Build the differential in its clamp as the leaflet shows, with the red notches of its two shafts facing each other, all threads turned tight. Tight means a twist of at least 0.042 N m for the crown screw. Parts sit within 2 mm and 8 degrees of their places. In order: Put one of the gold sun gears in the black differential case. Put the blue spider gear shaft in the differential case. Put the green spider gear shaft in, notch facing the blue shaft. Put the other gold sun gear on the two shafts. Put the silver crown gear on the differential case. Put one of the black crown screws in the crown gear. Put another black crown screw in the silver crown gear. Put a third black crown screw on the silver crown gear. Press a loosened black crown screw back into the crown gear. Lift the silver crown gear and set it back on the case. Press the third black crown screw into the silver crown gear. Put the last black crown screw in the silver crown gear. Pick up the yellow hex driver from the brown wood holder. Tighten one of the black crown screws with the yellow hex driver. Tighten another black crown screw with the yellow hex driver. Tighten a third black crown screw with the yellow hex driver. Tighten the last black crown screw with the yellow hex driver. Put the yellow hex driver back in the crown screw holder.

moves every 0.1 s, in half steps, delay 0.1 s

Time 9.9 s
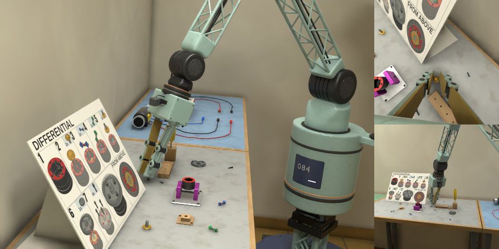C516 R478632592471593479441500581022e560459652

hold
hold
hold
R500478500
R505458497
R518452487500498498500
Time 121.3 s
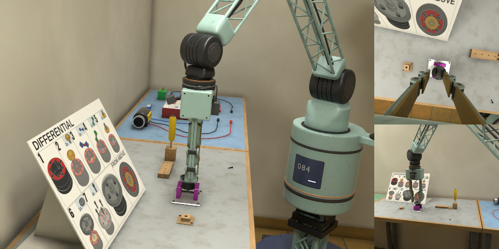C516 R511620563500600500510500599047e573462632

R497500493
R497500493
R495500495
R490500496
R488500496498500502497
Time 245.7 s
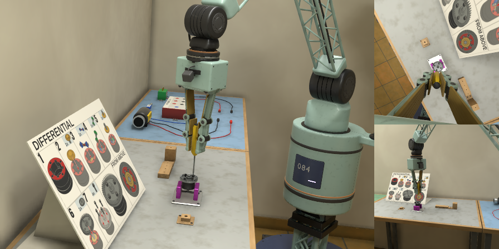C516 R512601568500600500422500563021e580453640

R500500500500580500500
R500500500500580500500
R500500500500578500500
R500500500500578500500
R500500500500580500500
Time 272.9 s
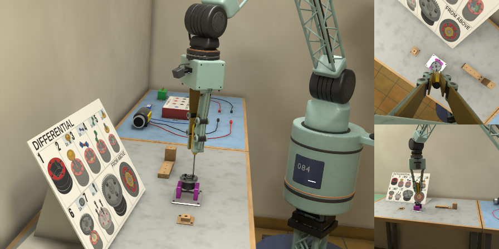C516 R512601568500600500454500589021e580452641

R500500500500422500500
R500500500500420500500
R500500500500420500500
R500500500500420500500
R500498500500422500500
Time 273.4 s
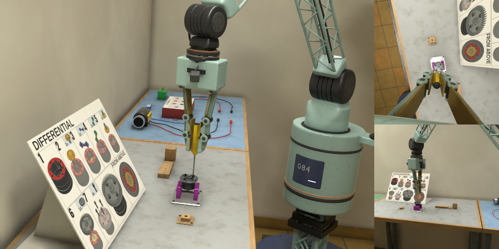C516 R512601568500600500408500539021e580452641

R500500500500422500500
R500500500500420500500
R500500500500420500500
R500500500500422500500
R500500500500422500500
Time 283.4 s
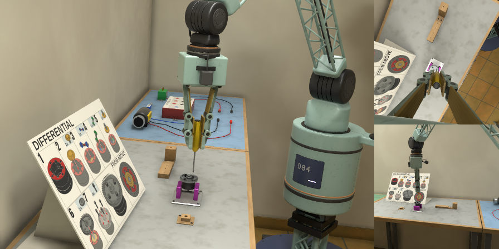C516 R512599567500600500596500529021e581452641

R500500490500418500500
R500500488500418500500
R498500488500420500500
R498498488500420500500
R500498490500418500500
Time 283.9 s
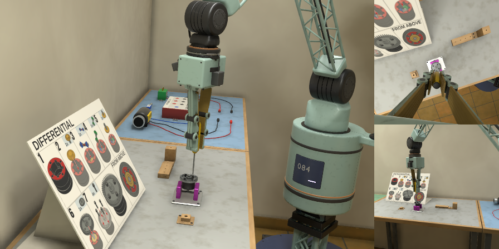C516 R512599564500600500548500588021e580453639

R499500492500418500500
R499500494500418500500
R499500494500418500500
R501502496500420500500
R500506500500422500500
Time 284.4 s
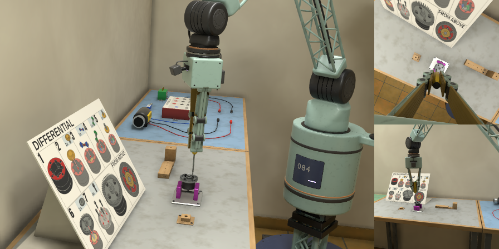C516 R512599562500600500472500596021e580454638

R500508500498422500500
R500506500498422500500
R500502500500422500500
R500500502500422500500
R500500500500422500500
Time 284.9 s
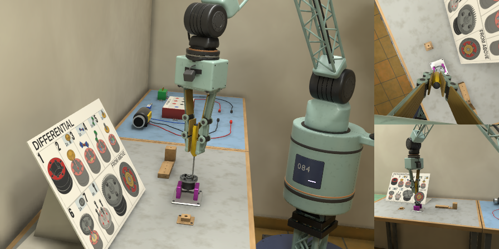C516 R512600562500600500414500551021e579454638

R500500500500422500500
R500500500500422502500
R500498502500422502500
R502498500500422500500
R500500500500422500500
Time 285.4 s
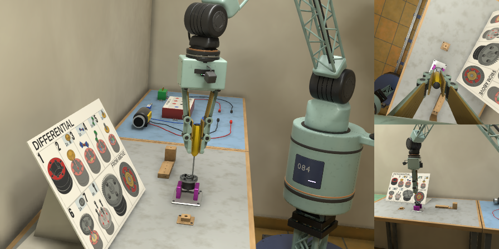C516 R512600563500600499402500478021e580454638

R500500500500422500500
R500500500500422500500
R500500500500422500500
R500500500500422500500
R500498502500420500500
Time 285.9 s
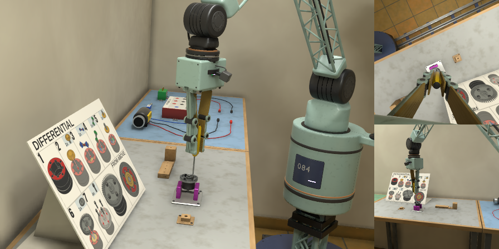C516 R512600562500600499444500417021e579454638

R500500502500418500500
R500500500500418500500
R500500500500418500500
R500500500500420500500
R498500500500420500500
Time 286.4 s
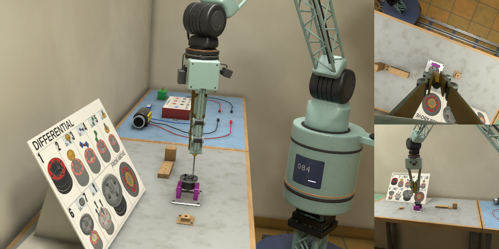C516 R512600563501600500519500402021e579455638

R498500500500434500500
R500500500500466500500
hold
hold
hold
hold
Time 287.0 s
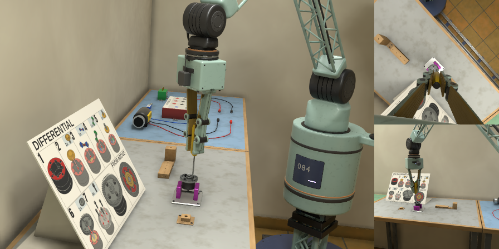C516 R512600563501600500554500416021e579455638

R500500500500500502500
hold
R500502498
R500506498500504500500
R500506500500534500500
R500504502500566500500
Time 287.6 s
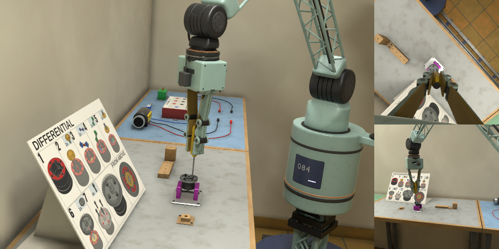C516 R512601562500600500553500415021e579455637

R500502500500580500500
R500502500500580500500
R500500500500580500500
R500500500500580500500
R500500500500572500500
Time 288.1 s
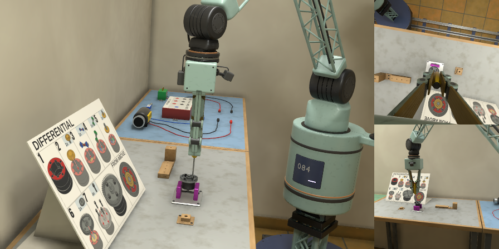C516 R512601562500600500492500400021e579455637

R500500500500544500500
hold
hold
R500500500500506500500
R500500500500536500500
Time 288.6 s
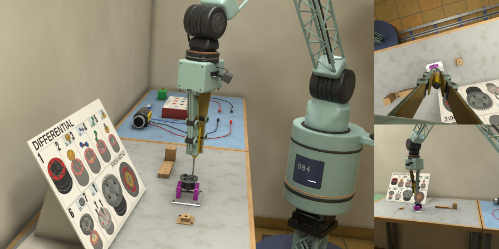C516 R512601562500600500452500412021e579455637

R500500500500566500500
R500500500500578500500
R500500500500580500500
R500500500500580500500
R500500500500580500500
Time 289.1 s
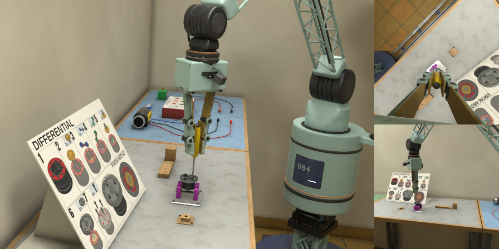C516 R512601562500600500412500453021e579455637

R500500500500580500500
R500500500500582500500
R500500500500582500500
R500500500500580500500
R500500500500580500500
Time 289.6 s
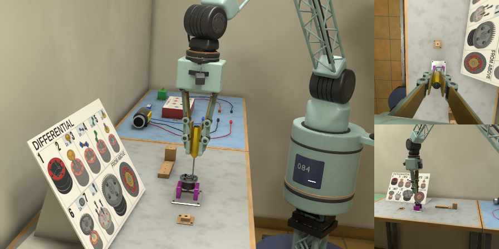C516 R512601562500600500404500529021e579455637

R500500500500582500500
R500500500500582500500
R500500500500580500500
R500500500500580500500
R500500500500582500500
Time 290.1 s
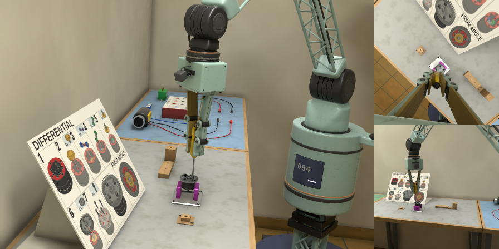C516 R512601562500600500452500588021e579455637

R500500500500582500500
R500500500500580500500
R500500500500580500500
R500500500500582500500
R498500500500582500500
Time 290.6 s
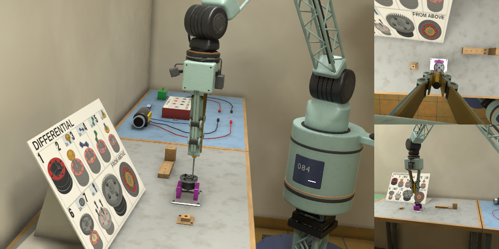C516 R512601562500600500520500598021e579455637

R498500500500580500500
R500500500500580500500
R500500500500582500500
R500500500500582500500
R500500500500582500500
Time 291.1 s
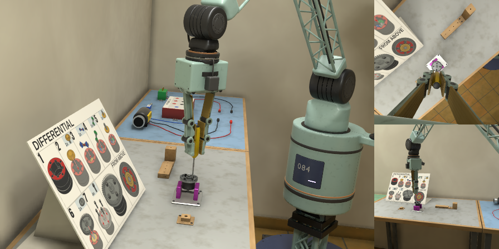C516 R512601562500600500583500556021e579455637

R500500500500580500500
R500500500500580500500
R500500500500582500500
R500500500500574500500
R500496500498542500500
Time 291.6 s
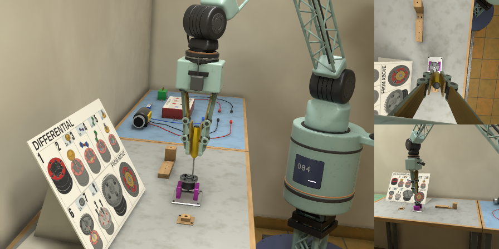C516 R512601562500600501596500473021e579455637

R500492500498506500500
R500492500500464500500
R500494500500434502500
R500500500500422500500
R500500500500422500500
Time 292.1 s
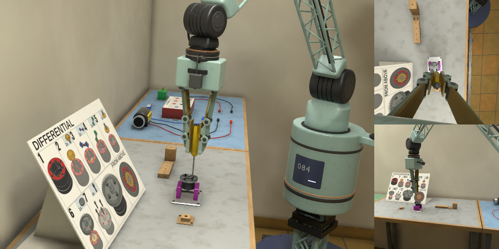C516 R512600562500600500596500473021e579455638

R500502500500422500500
R500500500500422500500
R500498500500422500500
R500500500500422500500
R500500500500422500500
